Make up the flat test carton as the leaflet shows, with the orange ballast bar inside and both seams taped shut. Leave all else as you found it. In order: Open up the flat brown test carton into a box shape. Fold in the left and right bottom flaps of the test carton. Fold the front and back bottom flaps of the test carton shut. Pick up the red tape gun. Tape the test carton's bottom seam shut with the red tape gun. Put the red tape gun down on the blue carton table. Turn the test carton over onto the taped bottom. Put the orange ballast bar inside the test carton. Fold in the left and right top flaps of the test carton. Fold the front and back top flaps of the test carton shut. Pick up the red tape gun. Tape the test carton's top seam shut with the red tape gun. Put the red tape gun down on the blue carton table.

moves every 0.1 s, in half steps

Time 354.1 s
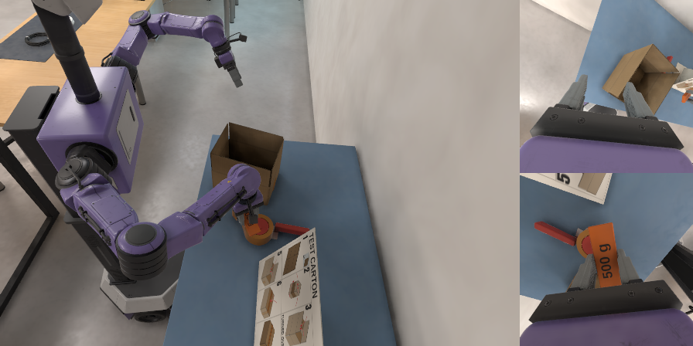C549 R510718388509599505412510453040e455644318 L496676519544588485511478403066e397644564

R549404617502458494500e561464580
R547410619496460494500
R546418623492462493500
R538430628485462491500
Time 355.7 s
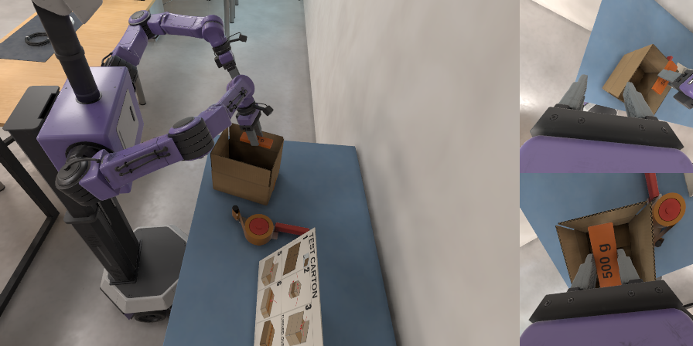C549 R515699459530595490468500405040e471632387 L496676519544588485511478403066e397644564

hold
hold
R498550500
R498606498500498498500
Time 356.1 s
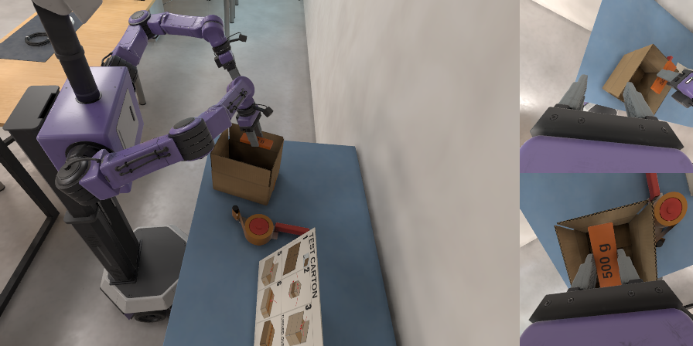C549 R515703459531595489467500405040e471632387 L495676519544588484511478403066e397644564

R496650498
R498660500
R496662500500500500500
R496662500
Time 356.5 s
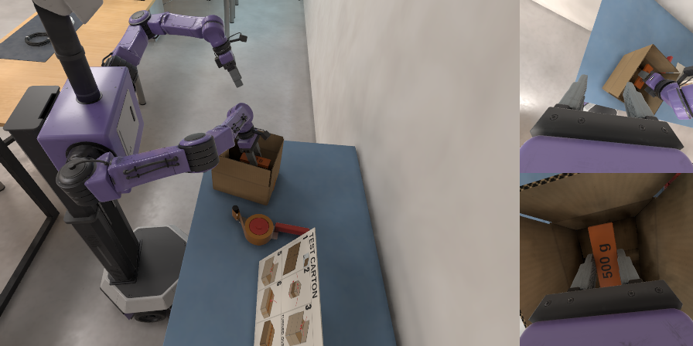C549 R515731459531594489468500405040e473647390 L496676519544588485511478403066e397644564

R494654500
R496642500
R496618498
R498590498
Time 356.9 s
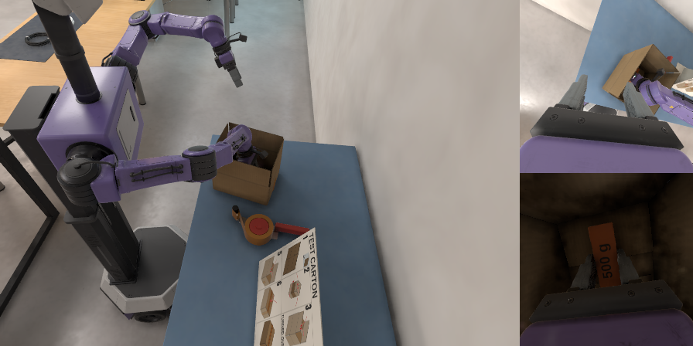C549 R515752459531594489468500405040e472663395 L496676519544588485511478403066e397644564

R496552500
R498526500500500498520
hold
R498502500500500500500
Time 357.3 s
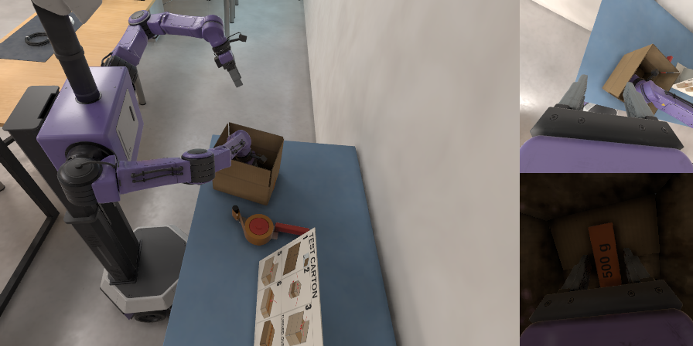C549 R515759459532594489468500405060e471667396 L495676519544588485511478403066e397644564

R498502500
hold
hold
hold
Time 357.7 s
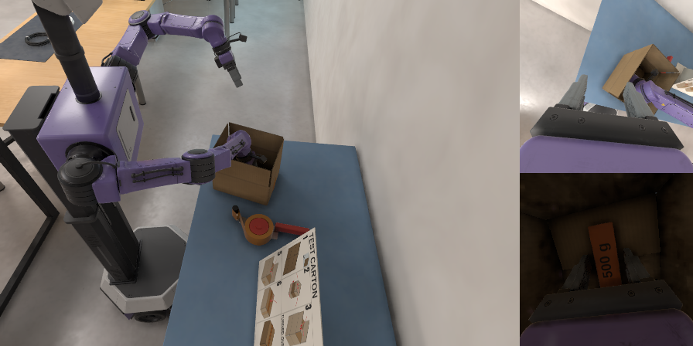C549 R515759459531594489468500405060e471668396 L495676519544588484511478403066e397644564

R500446498
R500392500
R502348500
R500340498500500500504 L496502494502502500500
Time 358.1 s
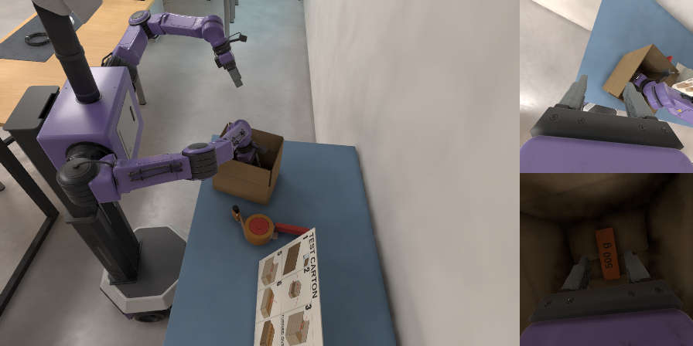C549 R515746460532594490468500405060e473658393 L496676519544588484511478403066e397644564

R500344498 L478516469506510506500
R500350498498500502503 L458532438511518511503
R500356500 L445544415515526515500
R504362498498500500503 L438548406515528517500
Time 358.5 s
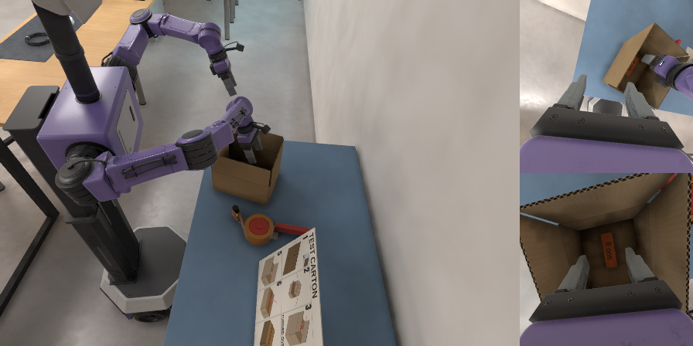C549 R515720459531594490468500405067e473643389 L490681511539591486503483402069e399642563

R516374493 L438548406515530519500
R529392488500500498503 L436548406515530519504
R561422478498500494500 L436548408515530519500
R588452469495500488500 L438548408515528517500
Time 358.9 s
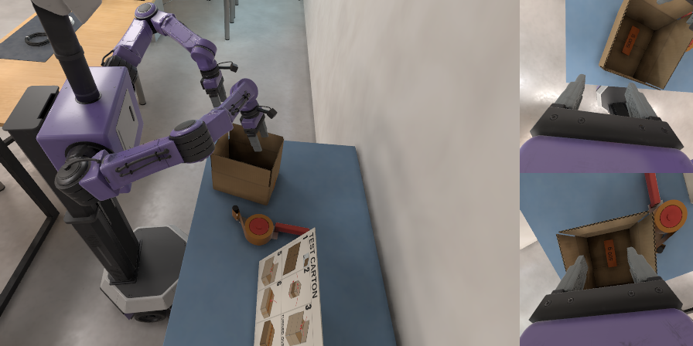C549 R519701458533594489468500405073e471634387 L480689495526596489488492401073e406636560

R610482459493500484500 L440550409515528517500
R618502457495500484503 L445554415515528517503
R610524459495500486500 L449564427513524515500
R594536466497500488500 L460566438509518511500
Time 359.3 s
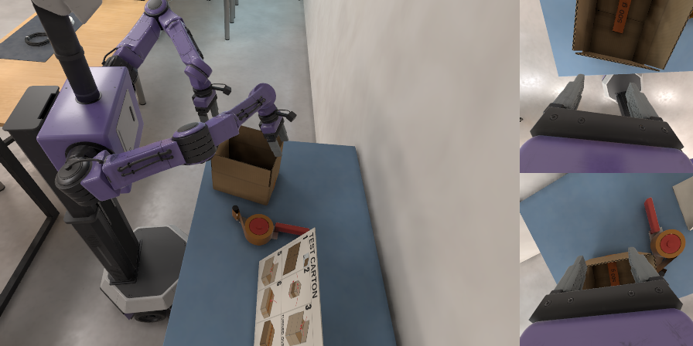C549 R538700451540591486468500405076e472637389 L470698480515599495472499404076e419628553

R561532478 L474550462504512508500
R531518490498500494500 L487526481
hold
hold
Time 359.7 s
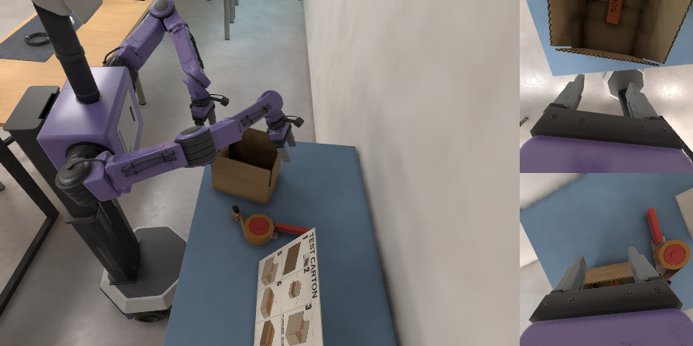C549 R546704449543589485468499405076e472641391 L467704475512599496467500405076e425627550

hold
hold
hold
hold
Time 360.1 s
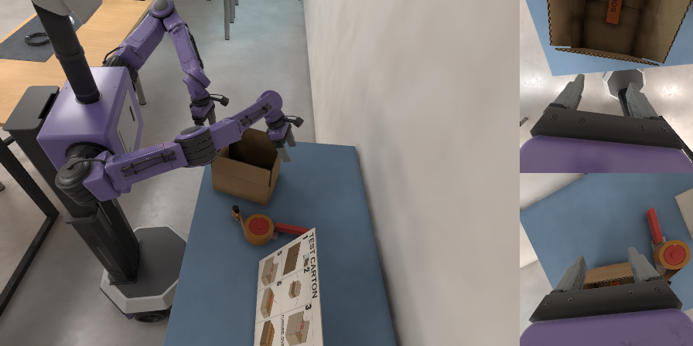C549 R546704449543589485468499405076e472641391 L467704475512599496467500405076e425627550

hold
R494546502502500502500 L506544498498498496500
R486584505504500506500 L516582495498498492500
R467578512505500512500 L539574486495498484500
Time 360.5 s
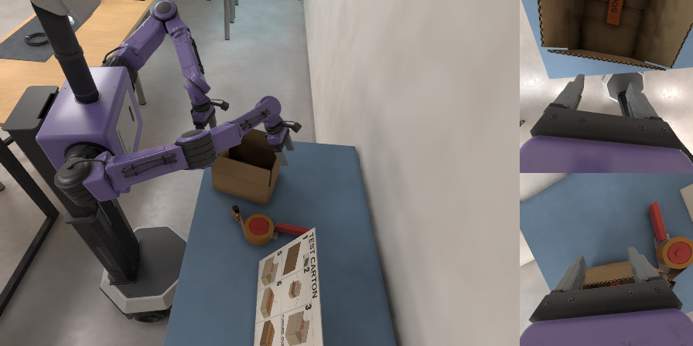C549 R545712449542590486468500405076e473644391 L468712475514599495468500405076e427629549

R447538519507500518500 L563536478493500476500
R431512524510500525500 L578512471488500469500
R421512525512500533500 L580514469486500461500
R423528525514500537500 L578532471485500459500
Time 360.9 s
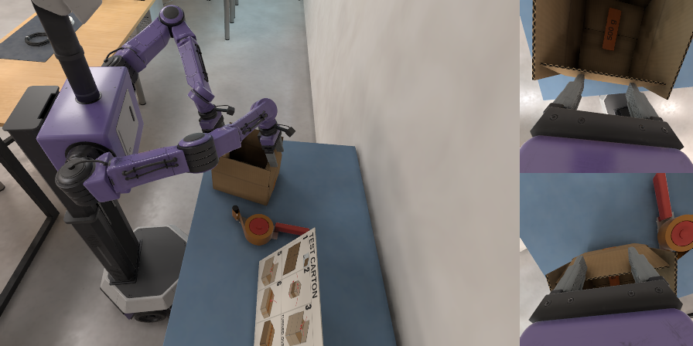C549 R534716453528596491468500405076e474646389 L481716471532594490469500405076e432632547

R431542524515500541500 L573546476486502463500
R447548521517500549500 L555550481490502475500
R463544516517500551500 L535544488
R473540512514502539500 L522536493
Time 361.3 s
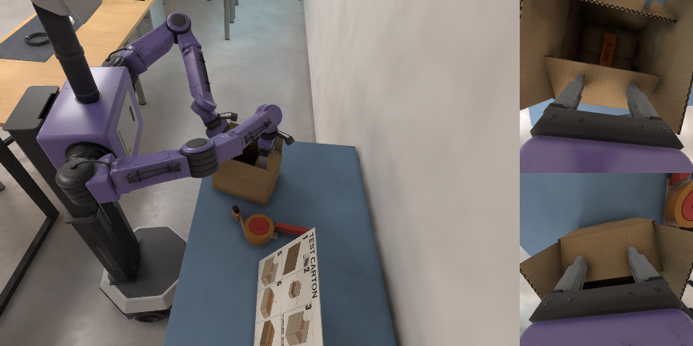C549 R525723456502600499468500405076e474652390 L490724468545588485468500405076e436637546

R477540509 L516534495
R480544507502500500500 L512534495
R484546507497500488500 L510536495
R492554502495500488500 L508544498500500508500
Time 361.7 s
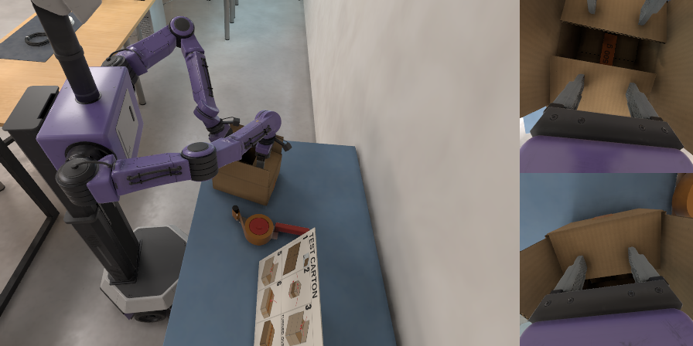C549 R522729457500600500468500405076e474656391 L492729467545588485468500405076e439640544

R498560500498502492500 L502554500505500516500
R510566497498502494500 L494566502510500531500
R520568493 L482572507515500543500
R529562490498500494500 L475568510519498551500
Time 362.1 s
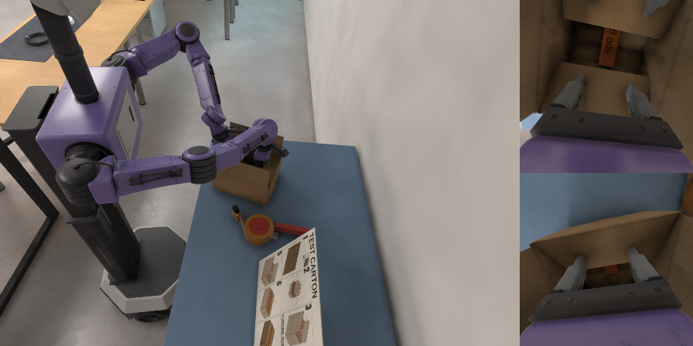C549 R523738457504600499468501405076e473661392 L491737467532594489468500405076e445642539

R535554488498500492500 L467558512519500551500
R537544486495500490500 L463542512517500547500
R537532486495500490500 L463530512512500537500
R525518488 L473518510507500524500
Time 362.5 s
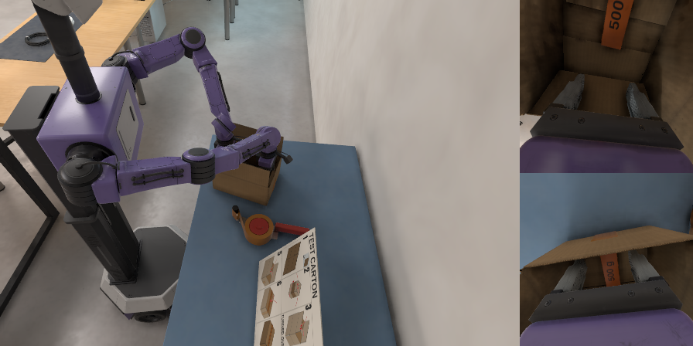C549 R529746455508600498468500405076e471666396 L486746469505600498469500405076e450644532

R514508493 L484508505505500512500
hold
hold
hold
hold
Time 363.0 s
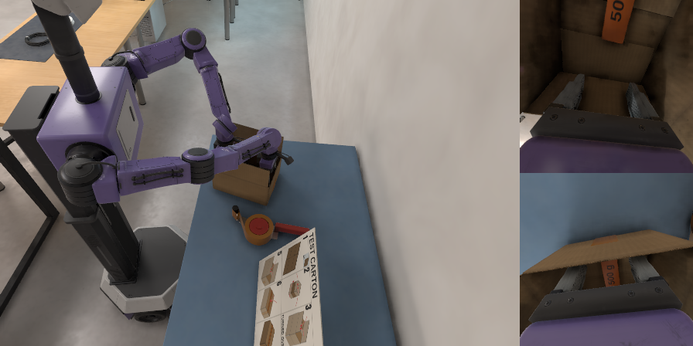C549 R530747454509600497468500405076e470667397 L484747470500600500469500405076e451644531

hold
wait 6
R482478507500500502500 L520478495493500478500
R465454512502500506500 L539454488485500457500
R457424515 L547424485478500439500
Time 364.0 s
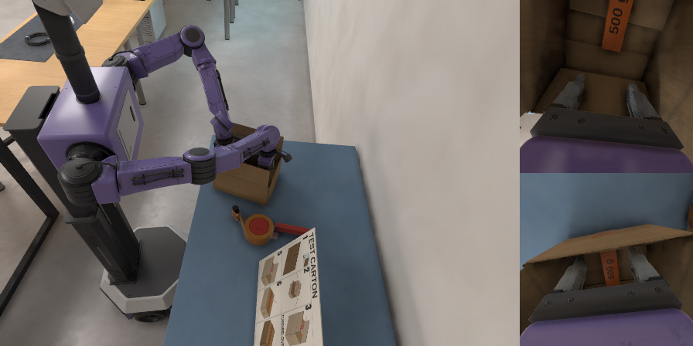C549 R528744455508600498468500405076e472665395 L487744469510599497469500405076e449643533

R461404512500502502500 L539404484478502437500
R476382507495502490500 L523382489483502453500
R490366503493500480500e504398474 L510368493488500473500
R502358494490500475500e499394478 L498362502495500490500
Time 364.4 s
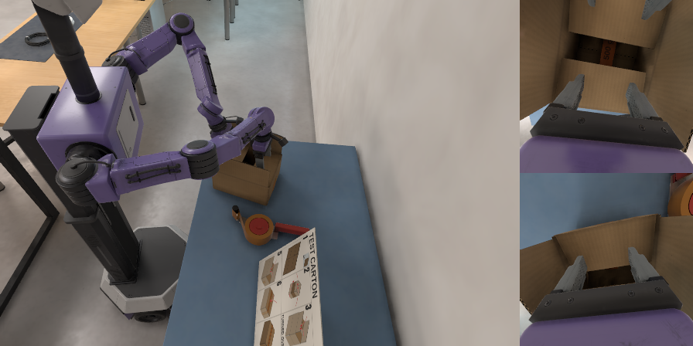C549 R523723457514599496468501405076e474652389 L492723467538591487469500405076e440636542

R505362486490500475490 L491366509500500502503
R490382475497500480500 L491380519499502510500
R474408462505500486470 L498400530493502514504
R443446445518500493500 L513432543483502517500
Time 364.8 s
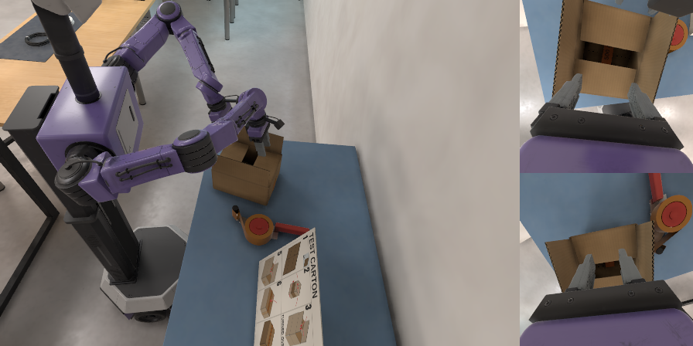C549 R521704452525597496468504405045e474637381 L490704471534593485468496405083e431628546

R418476431528498498478 L525460555475502522505
R395500420534498500500 L536482564469502524500
R383510415536498502478 L542494568469502524506
R376516411536498502500 L544498571469502524500
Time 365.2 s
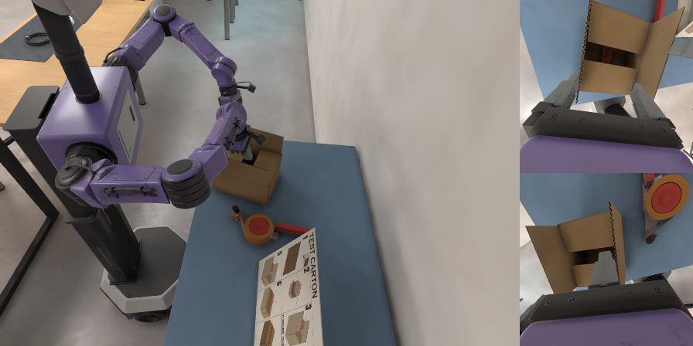C549 R507703440527596512469520407000e472634354 L495701480523593470468478408094e423634554

R381516415534496504500 L540500568469502522500
R412512439524498503500 L529498548479502515500
R450508469514498503500 L516500525488500507500
hold
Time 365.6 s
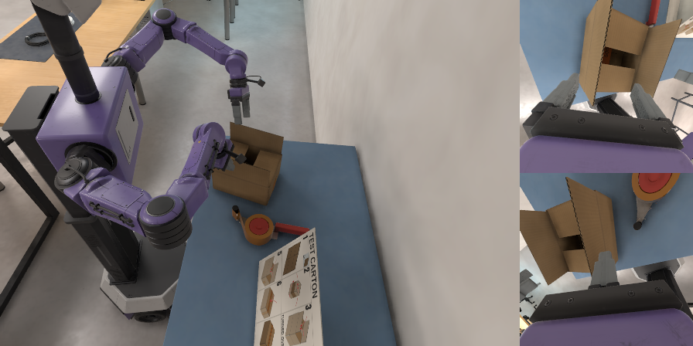C549 R491705429525593528470535411000e465639332 L501700489513589457470462412094e422638555

hold
L500500502
hold
hold
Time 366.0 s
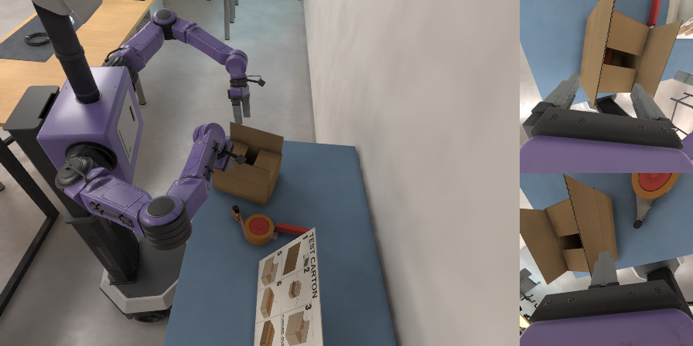C549 R491705429525593528470535411000e464639332 L501701490513589457471462412094e422638555

hold
R503534518508504496500 L495532490496504502500
R506564536516506493500 L491562479490506505500
R511570551520506493500 L486566463490504503500
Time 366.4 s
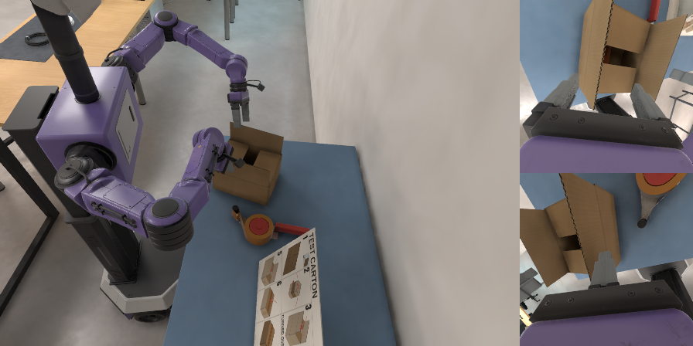C549 R491710431527591531469538413000e466642333 L500705488512589455470460413094e423640555

R516548559520502493500 L483546453492500498500
R518526561518500493500 L481522449496498494500
R518512559516500493500 L477512449498498492500
R520512557516500493500 L479512453498498492500
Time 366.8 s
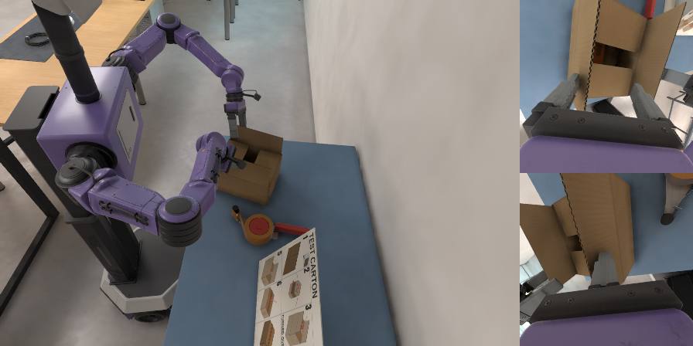C549 R494716441530587539470548418000e469648338 L497711480514587452469458415094e425642555

R520518557516500495500 L481518455500496492500
R519528555516500495500 L484526461502496492500
R517534549516500495500 L484534463506496492500
R512540537514500495500 L486540469511498487500
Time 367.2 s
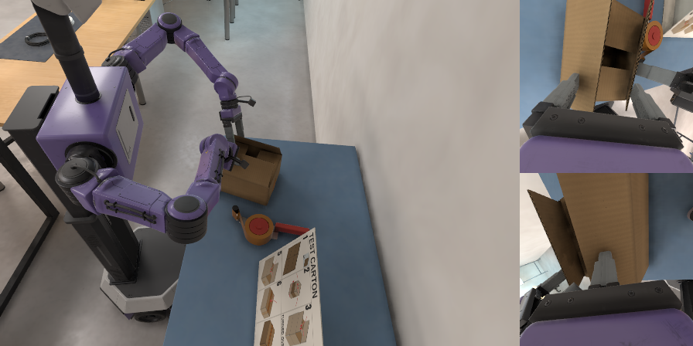C549 R498721450533582547471556423000e472653343 L495714473521587455468463413094e426641554

R510540527512498495500 L488550473517498485500
R505540520510498495500 L491556479525498482500
R503540512 L493558484529496480500
R500534506 L495558488533498480500
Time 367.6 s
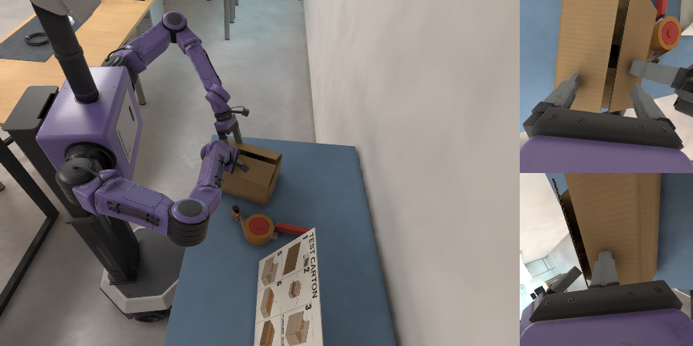C549 R499726453535578552473562426000e472659344 L493723469531590469466480408093e432638549

R498528500500500502500 L496554492533498482500
L498548494529498486500
L498542496521498491500
R498508496 L498528498512498495500
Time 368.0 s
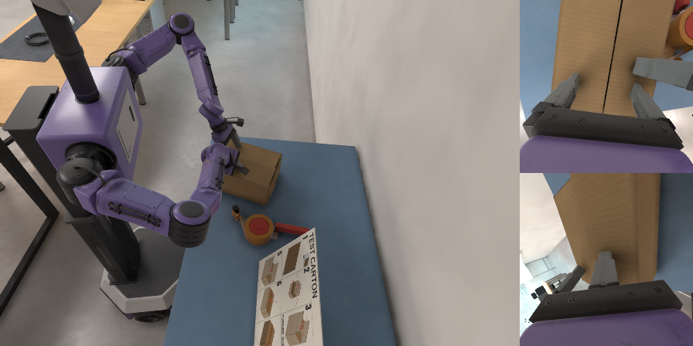C549 R499729453535578552473562426000e472661345 L493729468539591484466498406093e440636542

hold
L498514500502500502500
hold
hold
hold
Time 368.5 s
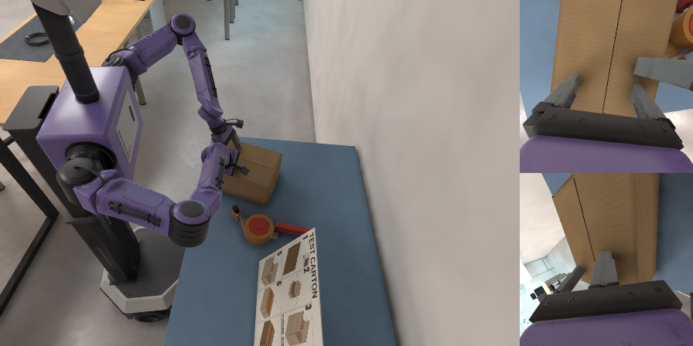C549 R499729453535578552473561426000e472661345 L493730468540591486466501406093e441636541

R508476467494500498500
R520456435486496497500
R544452405468492498500
R563468390452484501540
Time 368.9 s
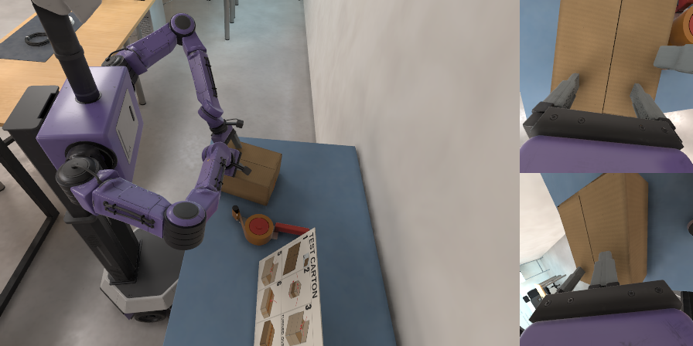C549 R500725447535580548474558423000e470655340 L493730468540591486466500406093e441636541

R579492383443478512540
R585512381445476521540
R589530382454478531521
R589544386462484534500
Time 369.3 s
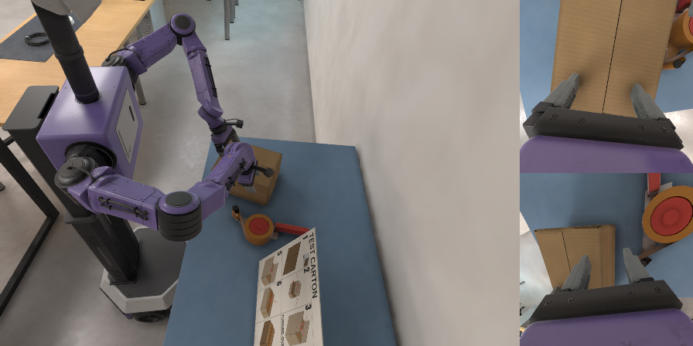C549 R513724428526593526482531406059e470645340 L493730468540590486466500406093e441636540

R592556392470492532500
R592564398474496528500
R596566402475502524500
R593562408477504519500
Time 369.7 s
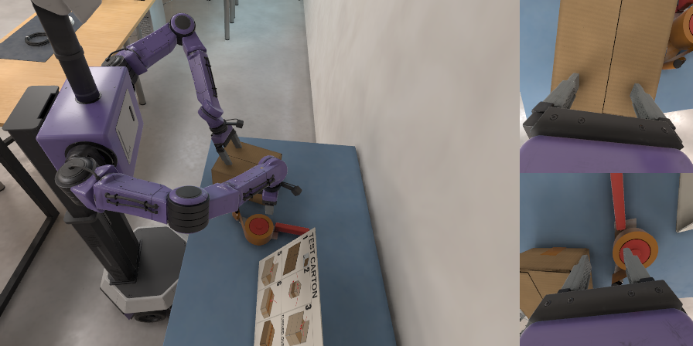C549 R531734408505600507483508402060e473650348 L493730468540591486466500406093e441636541

R566544436
R534524466490502505500
hold
R502502498498500498500
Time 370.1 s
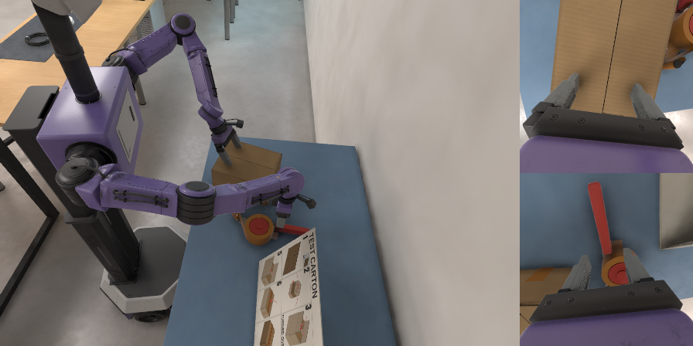C549 R539740400499600500481500402060e475654355 L493730468540591486466500406093e441636541

R502500498
hold
hold
hold
hold
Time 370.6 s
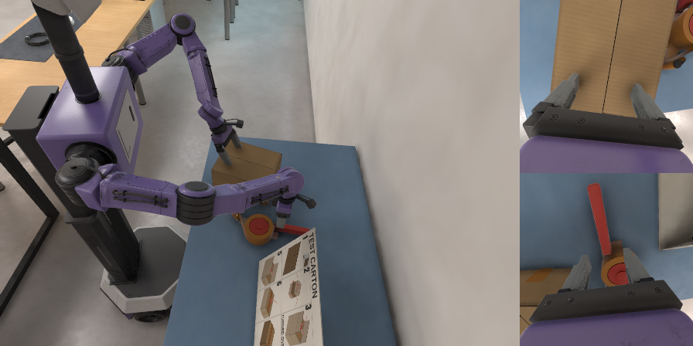C549 R539740400500600500481500402060e475654355 L493730468540591486466500406093e441636541

hold
R504502500
hold
hold
hold
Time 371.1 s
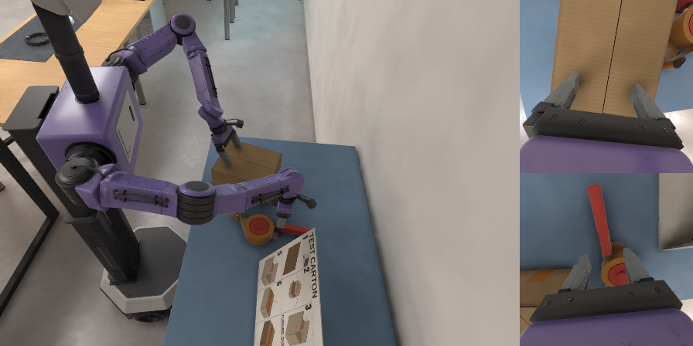C549 R540740400500600500481500402060e475655355 L493730468540591486466500406093e441636541

R500540502
R498574502500500500497
R496594502
R498586502500500500495
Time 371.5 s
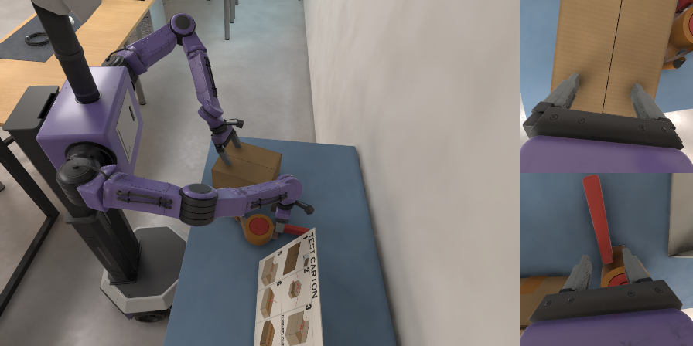C549 R539749400500600500481500402057e476660358 L493730468540591486466500406093e441636541

R500574500
R500564502
R500542500
R500522500
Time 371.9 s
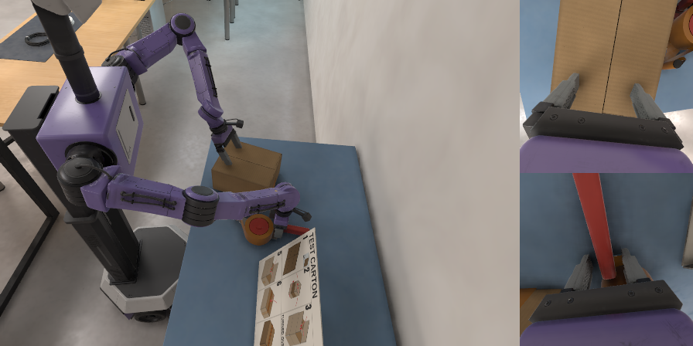C549 R539761400499600500481500402054e475668362 L493730468540591486466500406093e441636541

hold
hold
hold
R500500500500500500460
R502500500500500500460
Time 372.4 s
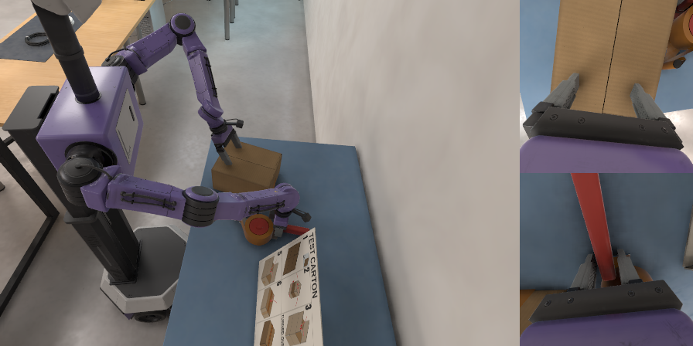C549 R539761400500600500481500402040e475668362 L493730468540591486466500406093e441636541

R502500500500500500460
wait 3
R500494500
R500486500
R500474500
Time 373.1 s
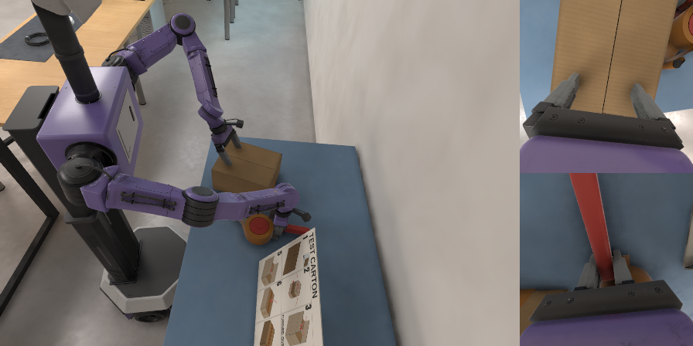C549 R539761400500600500481500402026e475668361 L493730468540591486466500406093e441636541

R500462500
R506448500
R516432499498500498500
R542418495491502485500
